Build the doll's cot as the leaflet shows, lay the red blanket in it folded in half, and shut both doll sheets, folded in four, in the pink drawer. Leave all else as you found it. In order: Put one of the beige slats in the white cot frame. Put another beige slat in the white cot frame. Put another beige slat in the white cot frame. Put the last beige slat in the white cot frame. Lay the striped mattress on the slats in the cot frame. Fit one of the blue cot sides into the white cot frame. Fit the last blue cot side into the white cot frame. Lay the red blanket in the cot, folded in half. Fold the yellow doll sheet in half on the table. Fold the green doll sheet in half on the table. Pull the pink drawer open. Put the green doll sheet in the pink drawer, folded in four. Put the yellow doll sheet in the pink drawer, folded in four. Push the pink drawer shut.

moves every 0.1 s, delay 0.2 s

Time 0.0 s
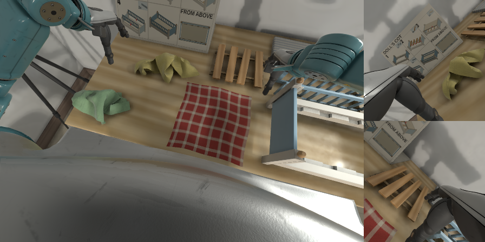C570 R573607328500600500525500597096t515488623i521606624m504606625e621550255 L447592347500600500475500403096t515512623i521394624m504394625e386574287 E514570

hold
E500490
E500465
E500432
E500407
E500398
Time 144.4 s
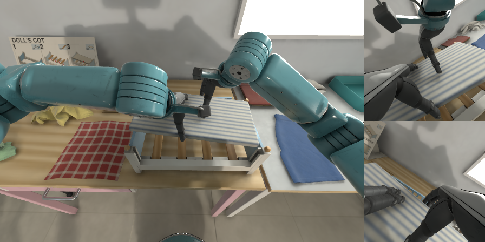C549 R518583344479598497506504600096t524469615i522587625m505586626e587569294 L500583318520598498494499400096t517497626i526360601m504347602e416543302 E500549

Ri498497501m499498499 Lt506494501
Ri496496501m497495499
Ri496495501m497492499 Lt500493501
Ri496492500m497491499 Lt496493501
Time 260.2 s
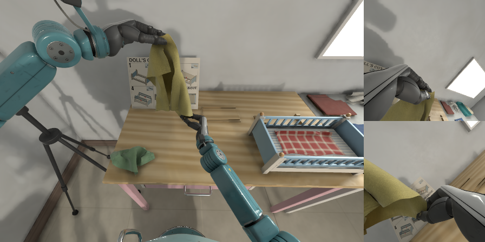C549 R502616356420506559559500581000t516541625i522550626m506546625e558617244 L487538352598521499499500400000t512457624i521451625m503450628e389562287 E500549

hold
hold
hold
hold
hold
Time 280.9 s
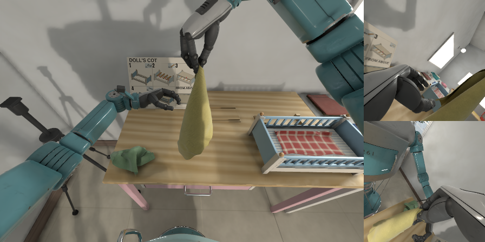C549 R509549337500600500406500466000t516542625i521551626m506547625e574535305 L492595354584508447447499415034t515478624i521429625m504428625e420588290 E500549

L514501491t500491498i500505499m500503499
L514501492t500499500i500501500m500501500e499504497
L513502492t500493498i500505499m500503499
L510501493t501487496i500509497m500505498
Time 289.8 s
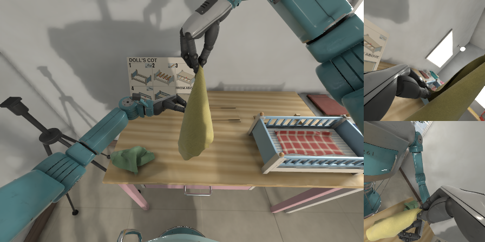C549 R509549337500600500406500466000t516542625i521551626m506547625e574535305 L506596345584508447447499415000t515455625i522449626m505453626e421594285 E500549

R499500487500490500500 L501484507511510510500
R499500487500490500500 L501484507510510511500
R499500486500490500500 L501484507510510511500
R499500486500490500500 L501484507511510510500
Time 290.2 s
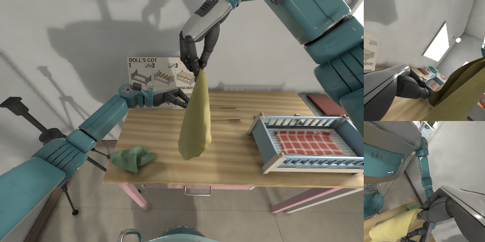C549 R509549333500600500409500458000t516542625i521551626m506547625e574536306 L506593346578521441439503421000t515455625i522449626m505453626e423587291 E500549

R500500486500489500500 L502485507511510510500
R500500487499489500500 L501484506511509510500
R499500487499490500500e501497499 L501484506510509510500
R498500487500490500500e502492499 L501485506510509510500
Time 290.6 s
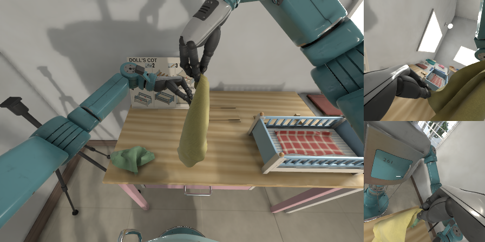C549 R508549327500600501418500443000t516542625i521551626m506547625e573537306 L506586349562544435427504432000t515455625i522449626m505453626e427575300 E500549

R499500487500490500500e502493499 L502485505511510511500
R500500487500490500500 L502485505511510511500
R500501487499490500500e499498500 L502484504511509509500
R499501488499489500500e500493499 L502483503512509508500
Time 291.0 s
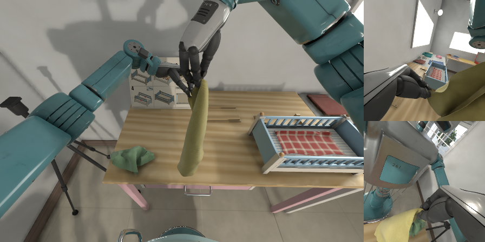C549 R508549321500600500427500432000t516542625i521551626m506546625e573534306 L506580352545562436417502444000t515455625i522449626m505453626e434563305 E500549

R499501489500490500500e498495500 L502483503513509507500
R499501490500490500500e495500501 L501483503514509505500
R499502491500490500500e495501501 L501483502514510504500
R499502492500490500500e495497501 L501484502514509504500
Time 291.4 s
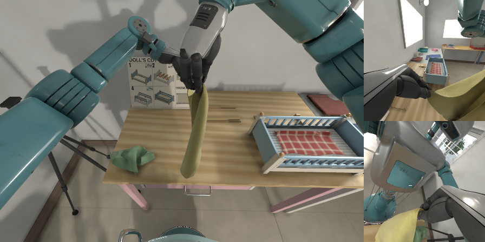C549 R508549317500600500437500423000t516542625i521551626m506546625e573533305 L506575353531575442411501454000t515455625i522449626m505453626e441551308 E500549

R499502493500490500500e496493500 L502483501514509504500
R499502492500489500500e498494499 L501482501515509504500
R499503492500489500500 L501483501515509504500
R499502493500490500500 L501483501514509504500
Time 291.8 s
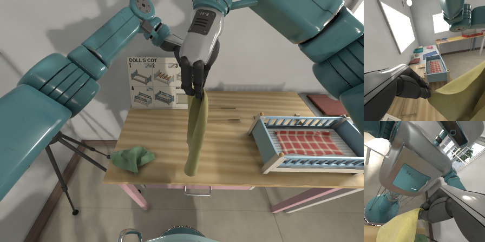C549 R507550313500600500450500413000t516542625i521551626m506546625e571533306 L506568355519589457405505469000t515455625i522449626m505453626e444544308 E500549

R499502493500490500500e496498500 L501483500514510504500
R499502492500490500500e497491499 L502483499514510504500
R499502492500490500500e499488498 L502483500514509504500
R499503492500490500500e499488498 L501484500514509504500
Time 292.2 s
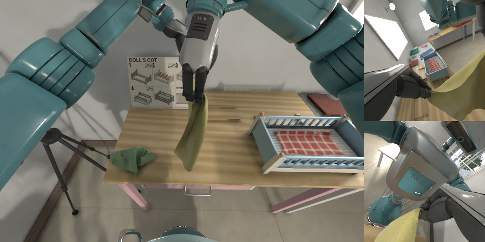C549 R507551310500600500462500407000t516542625i521551626m506546625e570531306 L506561356510596473402505481000t515455625i522449626m505453626e445537308 E500549

R499503493499490500500e497490499 L500484500514509504500
R499502493500490500500e497490498 L500484501513508503500
R500501495500494500500 L500490500508506502500
R500500498
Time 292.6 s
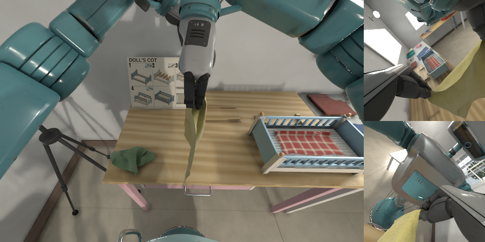C549 R506552307499600500476500403000t516542625i521551626m506546625e569526305 L506555356502600493400502495000t515455625i522449626m505453626e445532307 E500549

hold
hold
hold
hold
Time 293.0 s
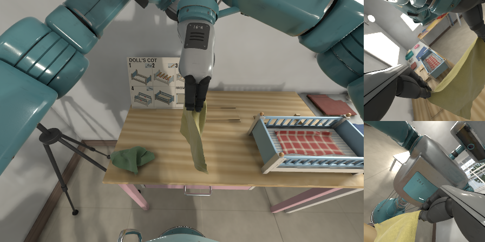C549 R506552306499600500481500402000t516542625i521551626m506546625e568525305 L506552357500600499400500500000t515455625i522449626m505453626e445531307 E500549

L501500500
hold
L500500500501500500500
hold
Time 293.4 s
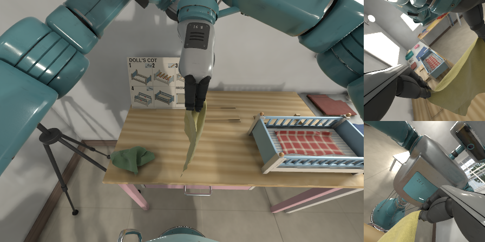C549 R506552306499600500481500402000t516542625i521551626m506546625e568525305 L507552357500600499400500500000t515455625i522449626m505453626e445531307 E500549

hold
hold
hold
B501499500
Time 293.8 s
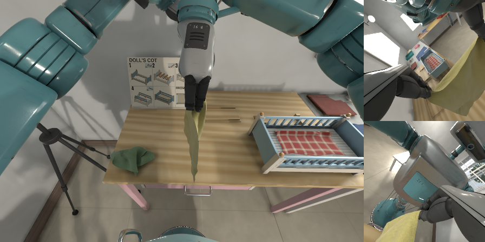C549 R506552306499600500481500402000t516542625i521551626m506546625e568525305 L506552357500600500400500500000t515455625i522449626m505453626e445531307 E500549

B509497500
B523492500
B537488500
B545485500
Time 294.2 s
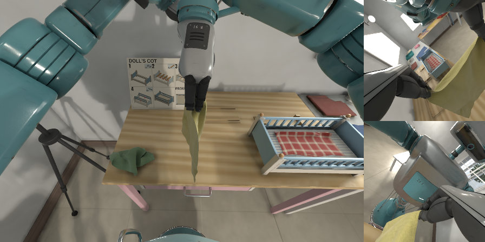C548 R506552306500600500481500402000t516542625i521551626m506546625e568525305 L507552357500600501400500500000t515455625i522449626m505453626e444531307 E500549

B546485500
B539487500
B526491500
B510496500
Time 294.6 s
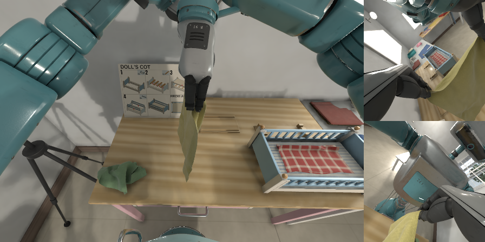C549 R506553306499600500481499402000t516542625i521551626m506546625e567525302 L506553357500600500400500500000t515455625i522449626m505453626e443531304 E500549

hold
hold
hold
hold
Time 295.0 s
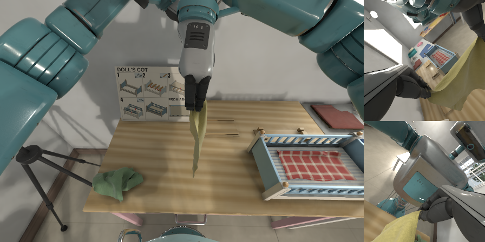C549 R506552306499600500481500402000t516542625i521551626m506546625e568525305 L506552357500600500400500500000t515455625i522449626m505453626e445531308 E500549

hold
hold
hold
hold
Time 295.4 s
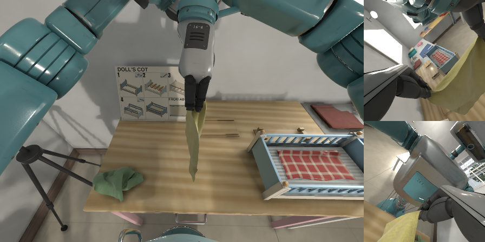C549 R506553306499600500481500402000t516542625i521551626m506546625e568525305 L506553357500600500400500500000t515455625i522449626m505453626e444531307 E500549

hold
hold
hold
hold
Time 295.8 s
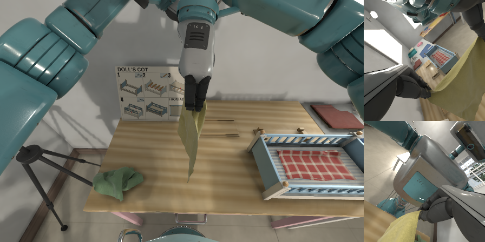C549 R506552306499600500481500402000t516542625i521551626m506546625e568525305 L506552357500600500400500500000t515455625i522449626m505453626e444531307 E500549

hold
hold
hold
R495505495500497500500 L495505496
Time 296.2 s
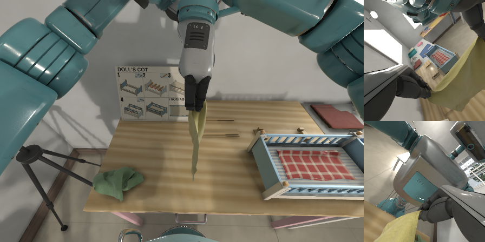C549 R506552306499600500481500402000t516542625i521551626m506546625e568525305 L506552357500600500400500500000t515455625i522449626m505453626e444531307 E500549

R490510491500495500500 L490510492
R486512489500494500500 L486513491
R486512488500494500500 L486512491
R487512488500493500500 L487512491
